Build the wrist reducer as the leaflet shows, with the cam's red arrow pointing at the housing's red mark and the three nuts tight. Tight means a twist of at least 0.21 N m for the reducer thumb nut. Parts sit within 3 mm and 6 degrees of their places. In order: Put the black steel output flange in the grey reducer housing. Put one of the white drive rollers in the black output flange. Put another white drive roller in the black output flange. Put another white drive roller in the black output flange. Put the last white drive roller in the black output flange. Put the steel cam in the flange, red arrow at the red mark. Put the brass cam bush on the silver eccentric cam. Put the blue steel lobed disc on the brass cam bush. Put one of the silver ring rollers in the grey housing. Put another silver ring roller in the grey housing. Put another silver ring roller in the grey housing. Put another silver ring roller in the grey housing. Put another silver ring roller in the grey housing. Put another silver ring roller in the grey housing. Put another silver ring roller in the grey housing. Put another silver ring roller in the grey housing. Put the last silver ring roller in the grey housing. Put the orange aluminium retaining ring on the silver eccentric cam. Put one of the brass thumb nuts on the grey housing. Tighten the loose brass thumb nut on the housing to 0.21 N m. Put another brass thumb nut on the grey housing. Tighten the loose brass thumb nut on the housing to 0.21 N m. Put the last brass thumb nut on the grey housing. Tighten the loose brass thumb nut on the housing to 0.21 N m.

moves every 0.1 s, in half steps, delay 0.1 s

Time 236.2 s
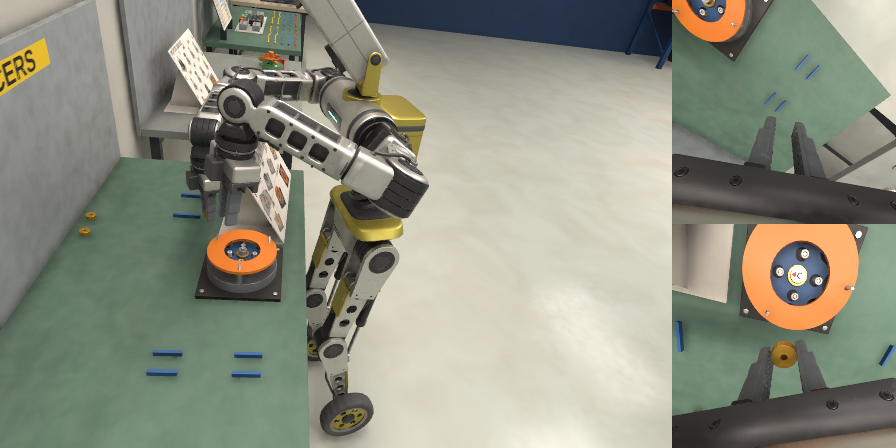C534 R445662481500600500553500415027e448604554 L468620420490599493554500416020e540592417

R577522511500464500500
R579526525500464498500
R581528536500462498500e489502516
R583530540500462498500e494500511 Le496504499
R583530540500464500500e497504504
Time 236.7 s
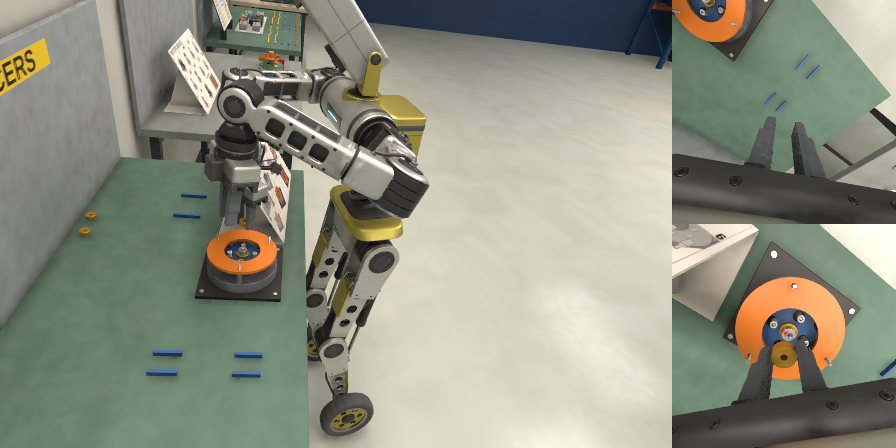C534 R467669486500600499580500439027e447605555 L468620420490599494554500416020e540592417

R569534534500470500500
R547540522500478498500
R524534512500488498500
R510516504
R502504500
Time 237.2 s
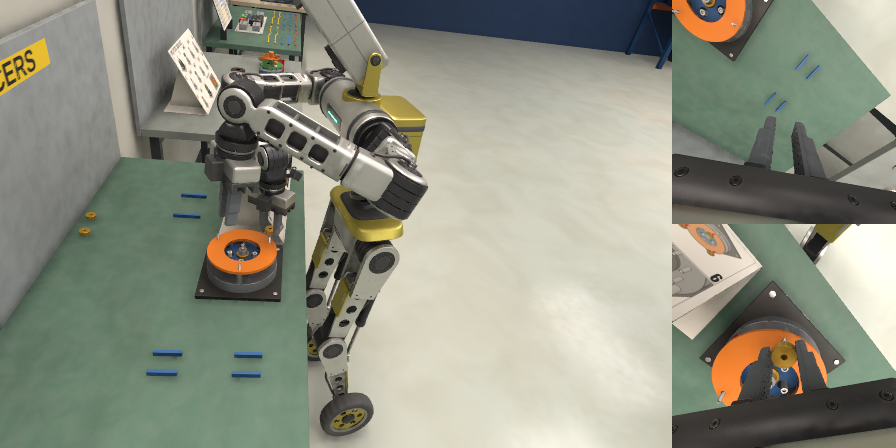C534 R480678493500600499590499457027e446608555 L468620420490599494554500416020e540593417

hold
hold
R498504500502500502500
R498510498504500503500
R498512498
R498512500
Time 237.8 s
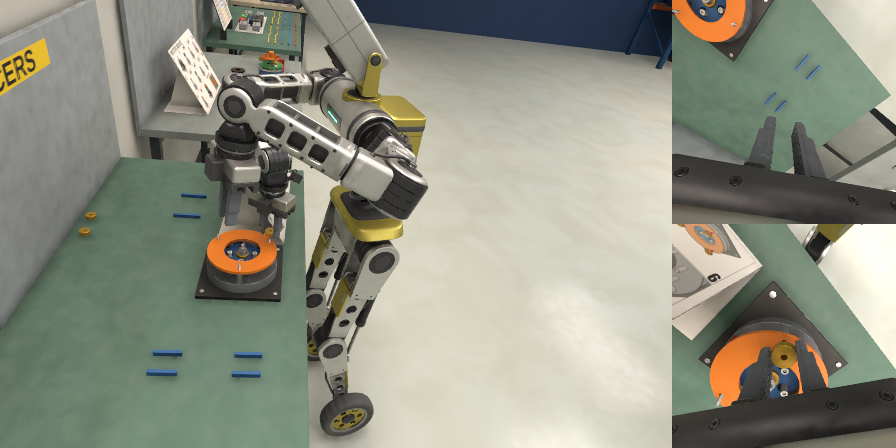C534 R480680492499600501590501457027e447609554 L468620420490599493554500416020e540593417

R500514500
R500516500
R500516500
R500512500
hold
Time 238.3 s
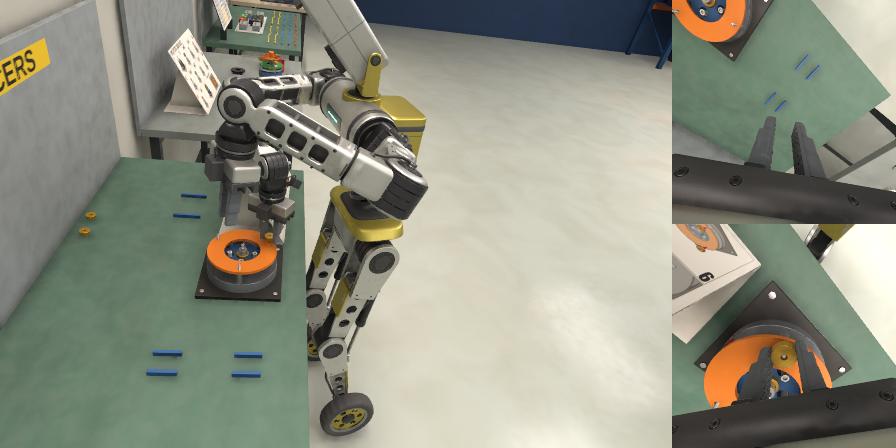C534 R480684492499600501590501457027e447611554 L468620420490599493554500416020e540593417

hold
R500500498498514500500
R500500498498532498500
R500500498498564500500
R500500498498592500500
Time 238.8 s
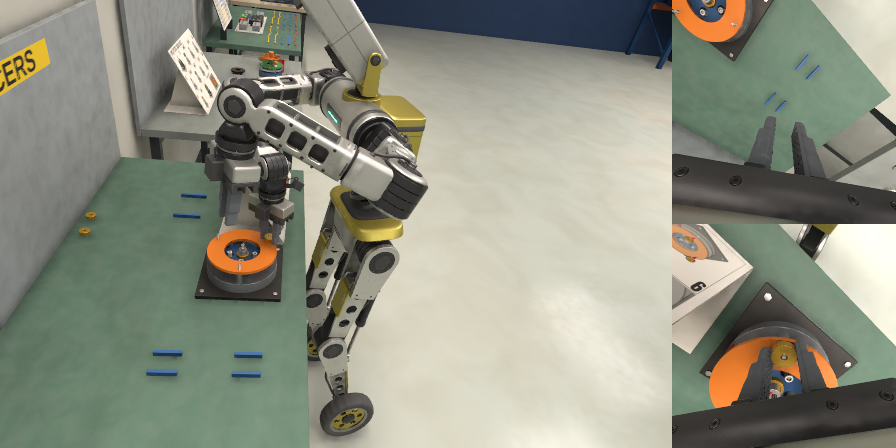C534 R480684492500600501582500442027e447611554 L468620420490599493554500416020e540593417

R500500498498606500500
R500500498500610500500
R500500498500612500500
R500500498498612500500
R500500498500610500500
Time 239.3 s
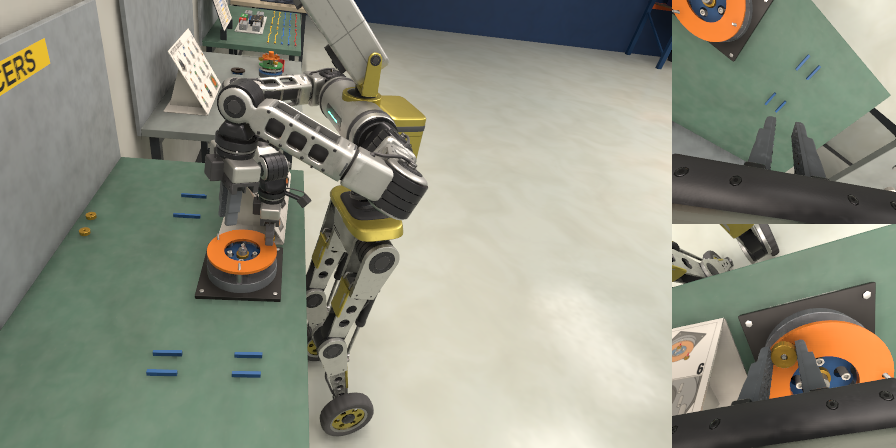C534 R480684492500600500496500400027e447612554 L468620420490599493554500416020e540593417

R500500498500610500500
R500500498500610500500
R500500498500610500500
R500500498500610502500
R500500498500610502500
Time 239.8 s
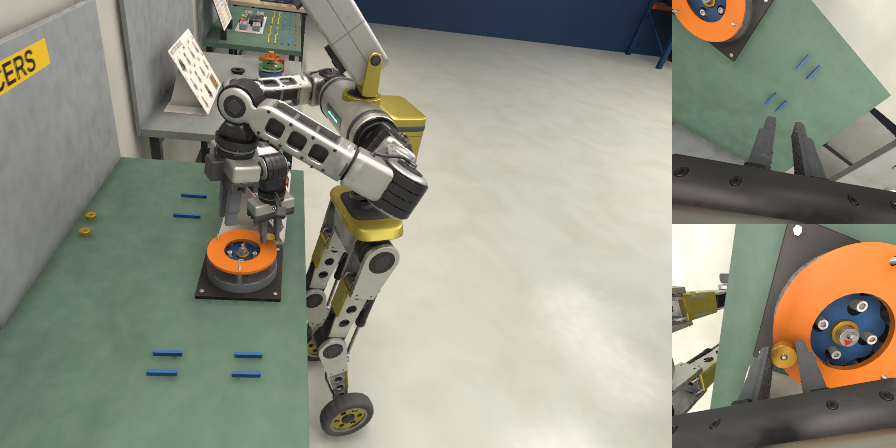C534 R480684492500600500413500451027e447612554 L468620420490599493554500416020e540593417

R500500498500610500500
R500500498498612500500
R500500498500612502500
R500500498500610500500
R500500498500610500500
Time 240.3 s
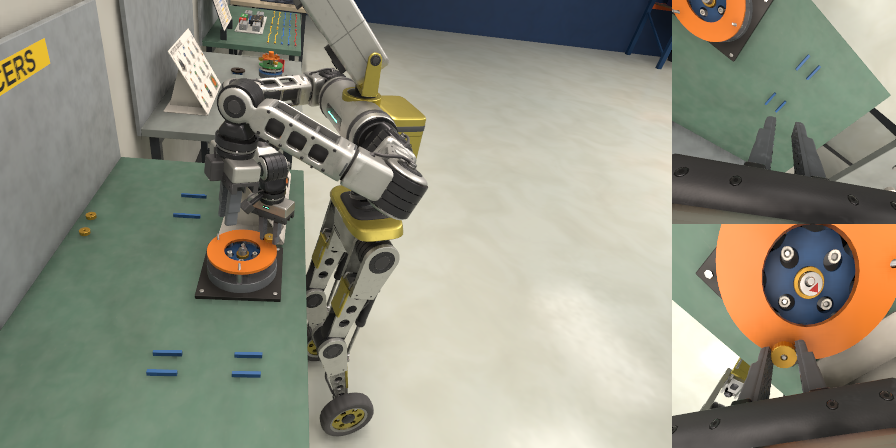C534 R480684492500600500413500549027e447612554 L468620420490599493554500416020e540593417

R500500498500610500500
R500500498500610500500
R500500498500610502500
R500500498500610502500e500494500
R500500498500610500500
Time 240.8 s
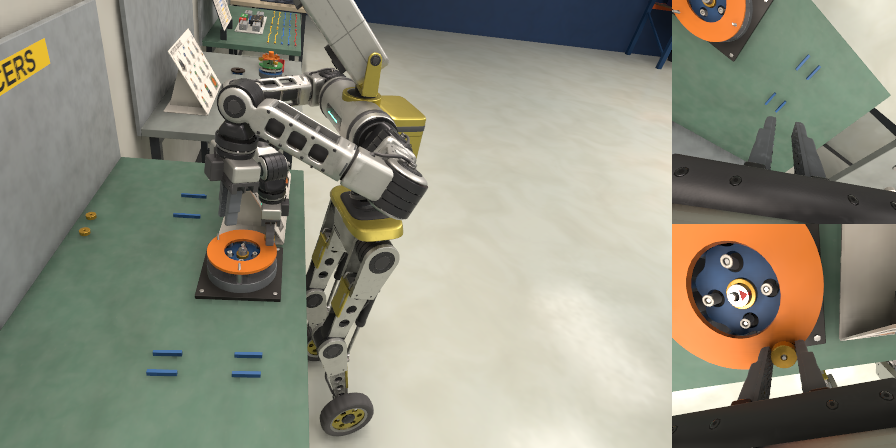C534 R480684492500600500496500600027e447613554 L468620420490599493554500416020e540593417

R500500498500612500500
R500500498500604500500
R500500498500564500500
R500500498500524500500
hold
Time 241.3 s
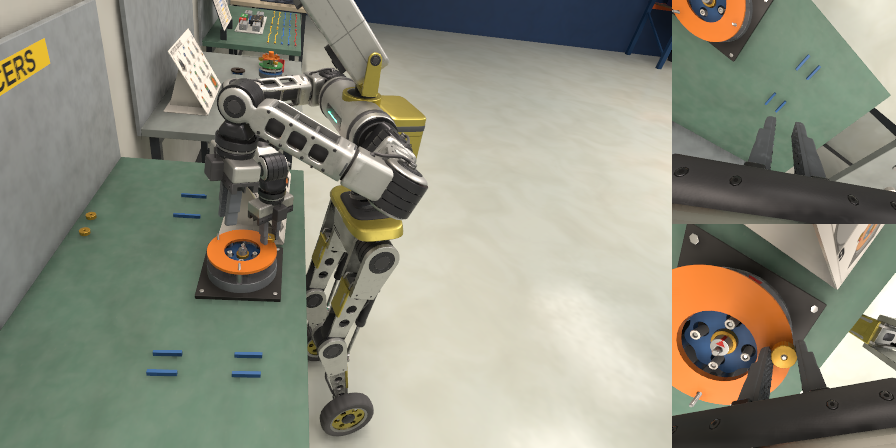C534 R480684492500600500569500572027e447612554 L468620420490599493554500416020e540593417

hold
R500500498500492500510
R500500498500476500508
R500500500500442500500
R500500500500408500500
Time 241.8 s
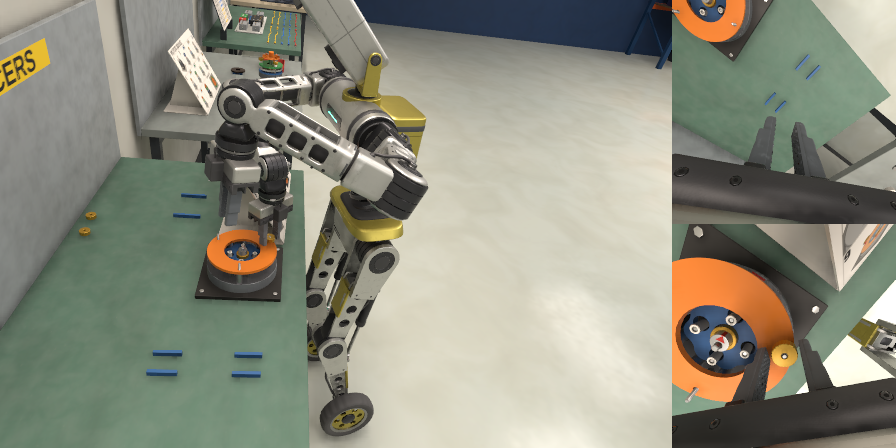C534 R480684492500600500560500580035e447612554 L468620420490599494554500416020e540593417

R500500500500390500500
R500500500500388500500
R500500502500388500500
R498500502500388500500
R498500500500386500500
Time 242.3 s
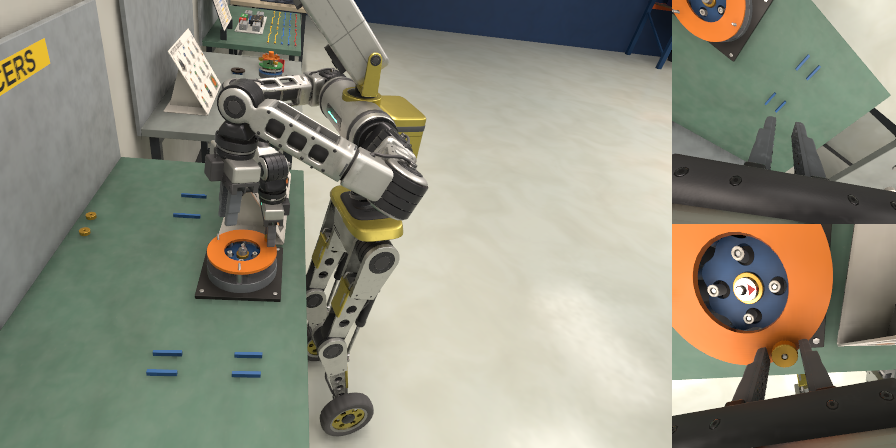C534 R480684492500600500465500594035e447612554 L468620420490599493554500416020e540593417

R500500500500386500500
R500500500500388500500
R500500500500388500500
R500500500500388500500
R500500500500388500500
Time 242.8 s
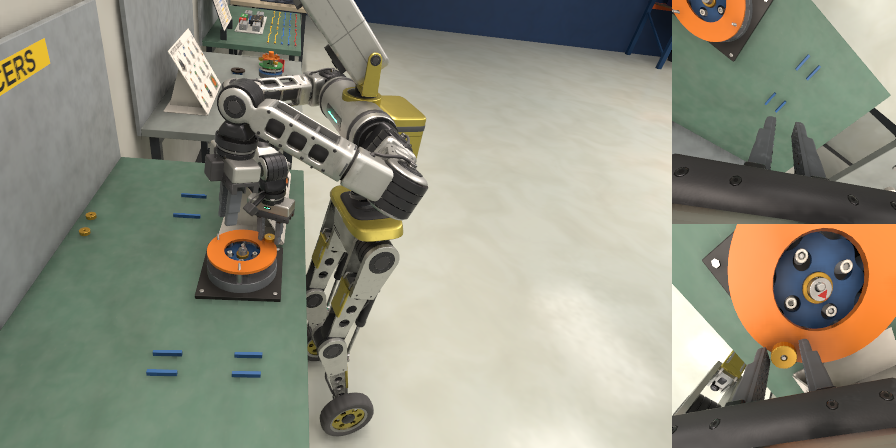C534 R480684492500600500401500516035e447612554 L468620420490599493554500416020e540593417

R500500500500388498500
R500500500500388498500
R500500500498388500500
R500500500498388500500
R500500500500388500500
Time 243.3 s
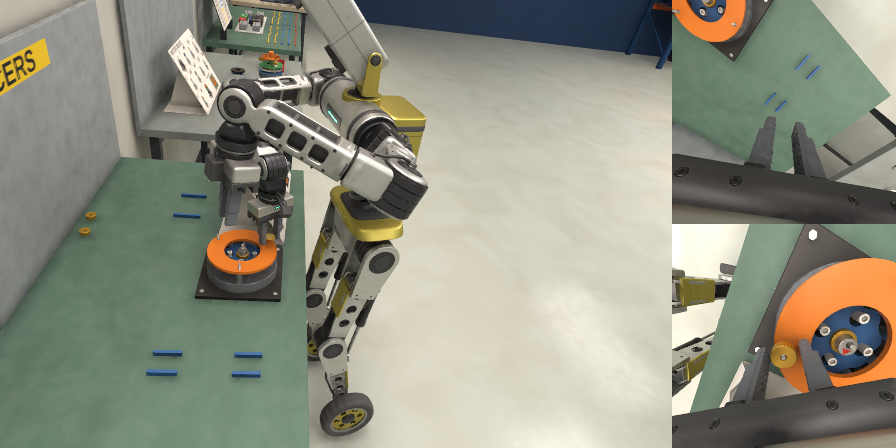C534 R480684492500600500436500423035e447612554 L468620420490599494554500416020e540593417

R500500500500388500500
R500500500500386500500
R500500500500386500500
R500500500500388500500
R500500498500388500500
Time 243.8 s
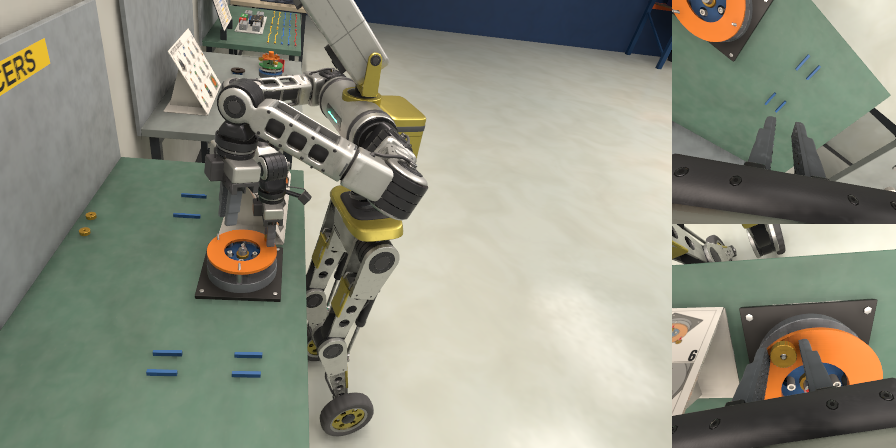C534 R480684492500600500535500406035e447612554 L468620420490599493554500416020e540593417

R500500500500388500500
R500500500500388500500
R500500500500388500500
R500500500500396500500
R500500500500434500500
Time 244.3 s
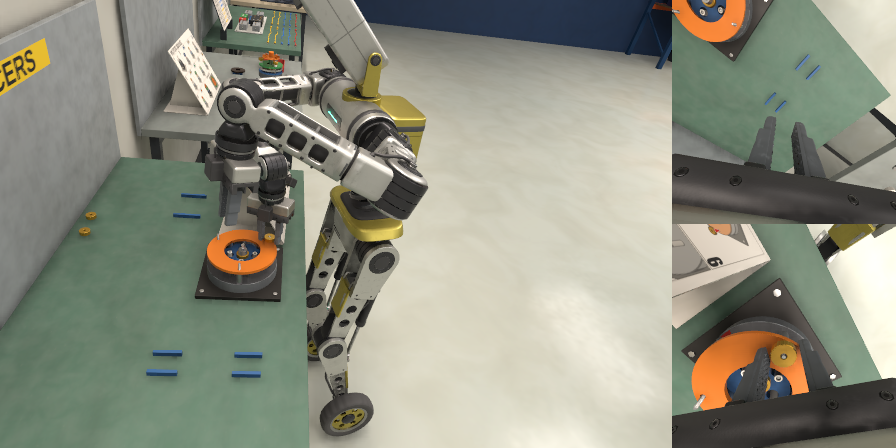C534 R480684492500600500598500482035e447612554 L468620420490599493554500416020e540593417

R500500500500474500500
hold
hold
R500500500500510500481
R500500500500524500500
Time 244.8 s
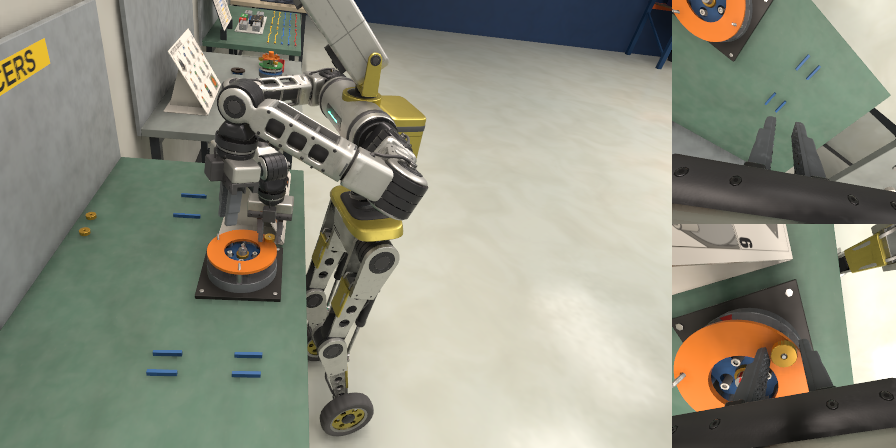C534 R480684492500600500600500501035e447612554 L468620420490599493554500416020e540593417

R500500500500558500500
R500500500500592500500
R500500500500608500500
R500500500500612500500
R500500500500612500500
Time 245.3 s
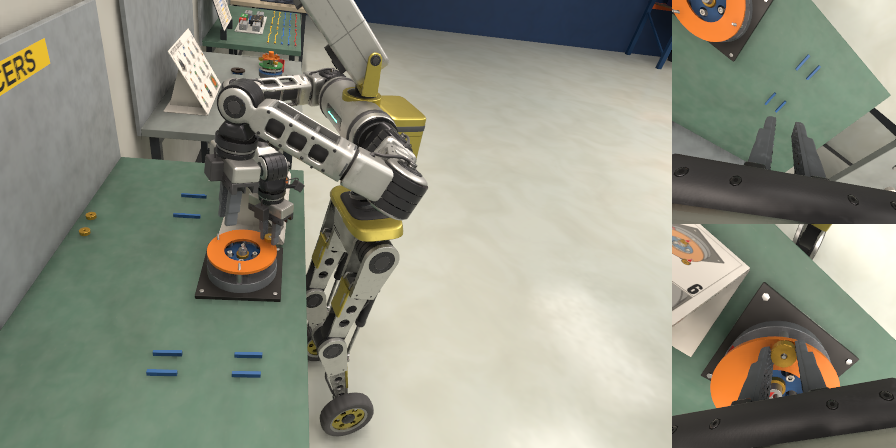C534 R480684492500600500577500436027e447612554 L468620420490599493554500416020e540593417

R500500500500612500500e500492498
R502500498500612500500
R502500498500614500500
R502500498500614500500
R502500498500612500500
